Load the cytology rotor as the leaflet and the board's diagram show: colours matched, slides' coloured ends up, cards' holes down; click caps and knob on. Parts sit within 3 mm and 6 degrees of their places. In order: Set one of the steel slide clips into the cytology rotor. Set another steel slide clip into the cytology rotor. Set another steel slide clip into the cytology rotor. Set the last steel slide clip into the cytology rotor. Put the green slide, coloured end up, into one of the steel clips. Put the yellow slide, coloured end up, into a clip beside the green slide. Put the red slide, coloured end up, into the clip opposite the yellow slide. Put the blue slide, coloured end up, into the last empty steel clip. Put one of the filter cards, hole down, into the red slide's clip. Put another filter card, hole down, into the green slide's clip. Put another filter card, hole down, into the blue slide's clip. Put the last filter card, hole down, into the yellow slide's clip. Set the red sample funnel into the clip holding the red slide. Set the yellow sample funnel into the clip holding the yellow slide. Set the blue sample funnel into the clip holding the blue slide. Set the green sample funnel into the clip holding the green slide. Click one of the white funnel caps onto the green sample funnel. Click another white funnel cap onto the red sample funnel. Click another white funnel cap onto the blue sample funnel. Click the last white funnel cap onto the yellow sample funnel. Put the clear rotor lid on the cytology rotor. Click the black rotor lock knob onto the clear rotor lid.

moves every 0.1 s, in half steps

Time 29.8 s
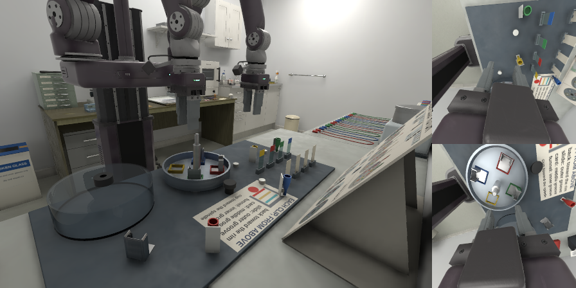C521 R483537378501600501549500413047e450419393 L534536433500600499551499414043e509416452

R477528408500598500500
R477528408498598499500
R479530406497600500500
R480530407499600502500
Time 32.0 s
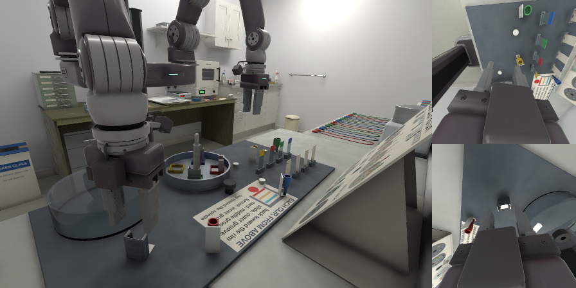C521 R471559315501600499403501523047e443450354 L533536433500600499551499414043e508416452

hold
R500510500500496500500
R498524499
R498530499500496500500
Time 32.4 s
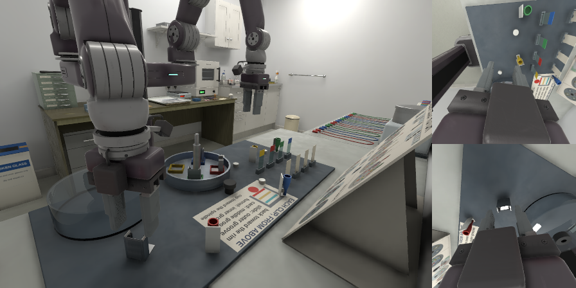C521 R471562315501600500402501521047e443453354 L533536433500600499551499414043e508416452

R500530500
R499526502
R498522503e507518493 Le500502500
R499512502
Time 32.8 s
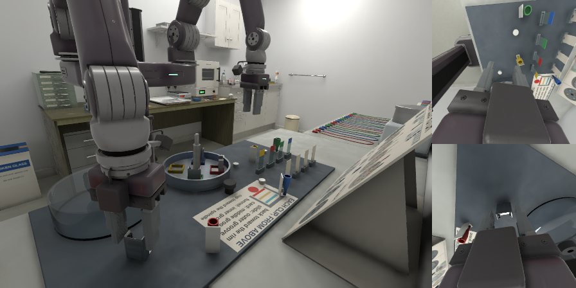C521 R471568315501600500402501521047e444457352 L533536433500600499551499414043e508416452

R499504502
L500498500
hold
hold
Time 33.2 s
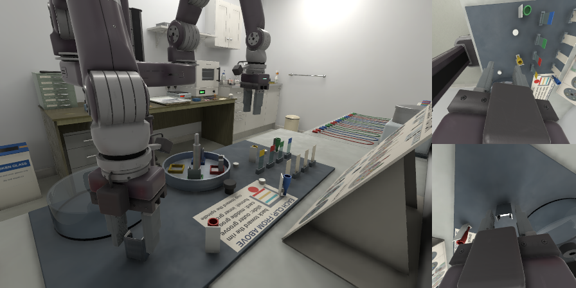C521 R471569315501600500402501521047e444458352 L533536432500600499551499414043e508416452

hold
R499498502500500500483
hold
hold
hold
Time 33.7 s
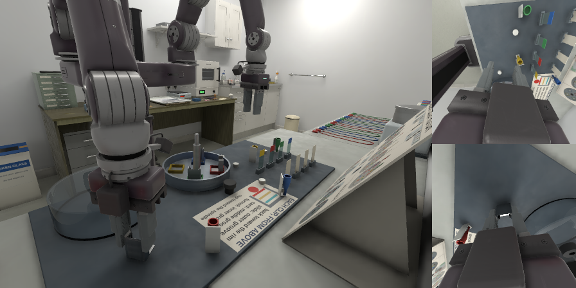C521 R471569315501600500402501521033e444458352 L533536432500600499551499414043e508416452

R499484502
R500458503
R500430514500508500500
R500410534500518500500
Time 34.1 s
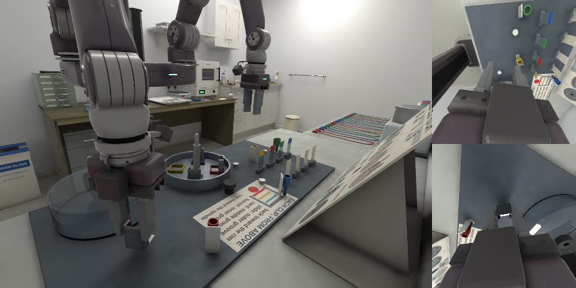C521 R471561316501600500403501523033e443451354 L533536432500600499551499414043e508416452

R501414564500532500500
R501434594502548501500
R501460616502560501500
R501482626502566501500
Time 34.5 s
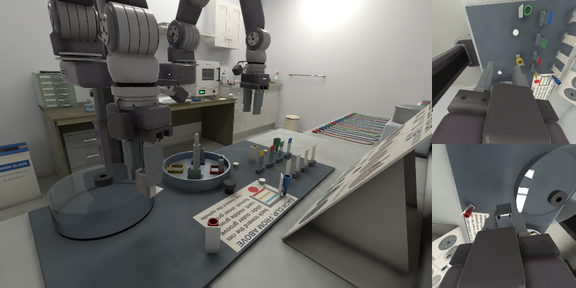C521 R471547333501600499415502552033e444433365 L533536433500600499551499414043e508416452

R500496630502568501500
R500502630502568501500
R500504630503568500500
R499504629503568500500
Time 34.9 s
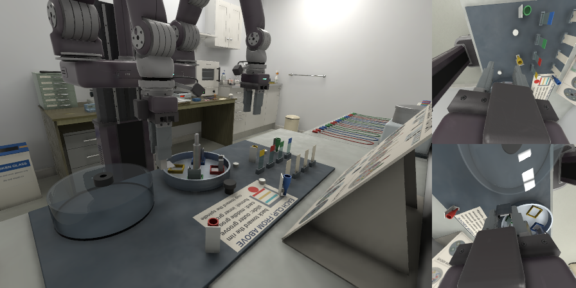C521 R472547360501600499449501586033e448426378 L534536433500600499551499414043e508416452

R500512628502568501500
R501526623500564500500
R498544602501554498500
R498562568503536500500
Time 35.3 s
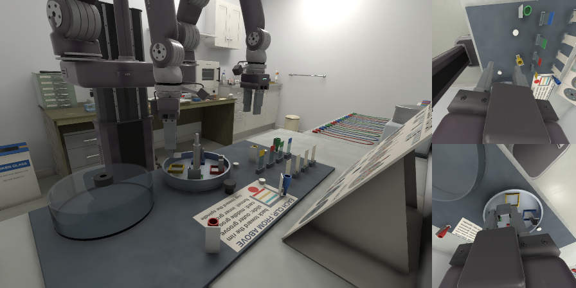C521 R472552385500600499492501600033e455427392 L534536433500600499551499414043e508416452

R497556535503520500500
R498530513
hold
hold
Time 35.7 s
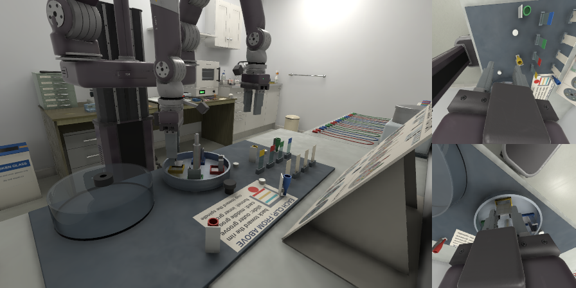C521 R472560389500600500501500600033e459434393 L534536432500600499551499414043e508416452

L496498502
R497502500
R496508499
R496512499e500514500
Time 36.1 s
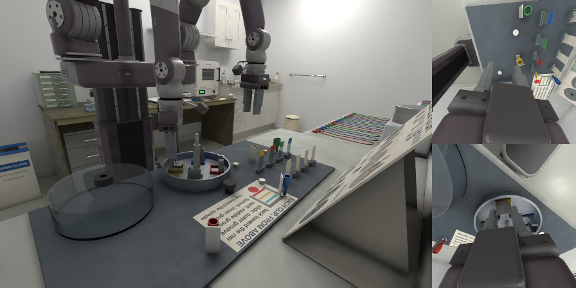C521 R471561389500600500500500600033e459435393 L533536433500600499551499414043e508416452

R497512500e496516502 Le502502501
R497512500e497512500
R497512500e502512501
R497512500e499516502 Le500504500
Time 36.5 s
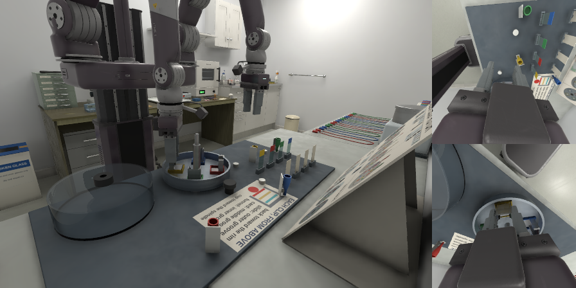C521 R471564389501600500500500600033e459438393 L533536433500600499551499414043e508416452

R499510502e498514503 Le501500498
R500508500e499510502 Le503500495
R497504500
hold
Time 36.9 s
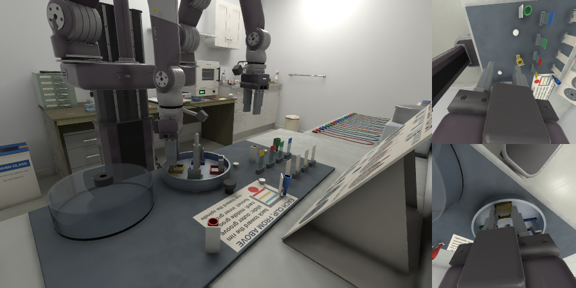C521 R471566389501600500500500600033e459440393 L533536433500600499551499414043e508416452

hold
R497500500500502500510
hold
hold
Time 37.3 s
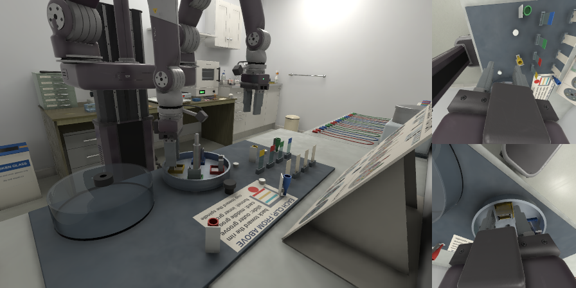C521 R471566389501600500501500600043e459440393 L534536433500600499551499414043e508416452

hold
R497494500 L501500498500500500475
R497474500 L518508488500494500500
R496450495500496500500 L539520473500488500500
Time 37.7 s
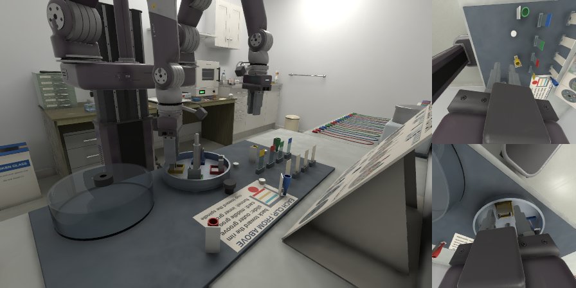C521 R471562389501600500501500600043e458438394 L536537431500600499553499415018e509417451

R484432474500484500500 L555532461500484500500
R469426451499470502500 L568536453498480499500
R453432425499458502500e432446464 L573540449498478499500e527534483
R443442411500448500500e432456454 L569540451498480499500e543564471
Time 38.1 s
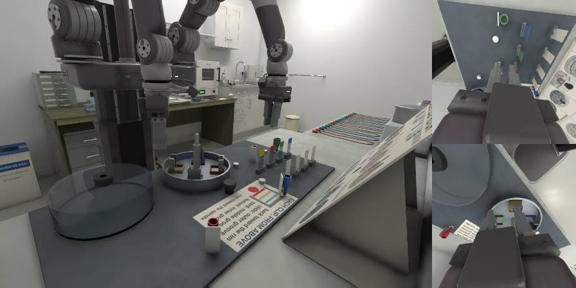C521 R464548377501600499477501597043e447425390 L551545421500600499565499424018e518429446

R438450404500444500500 L558540460498482499500e536562474
R438454401499442502500 L544536470500486497500e526552481
R436458400498442503500 L523522485e513534489
R438460401499442502500
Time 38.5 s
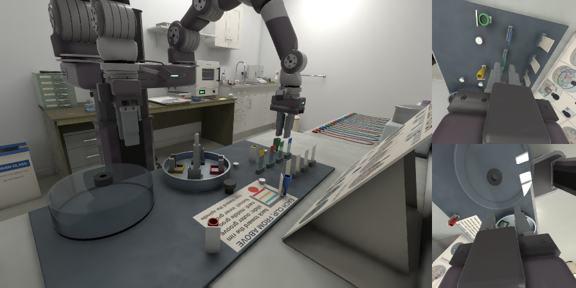C521 R452539356501600499440501580043e433418380 L559551416500600499571500429018e524439442

R443468415499450502500 L499498502
R453478432499460502500
R473488459498476503500
hold
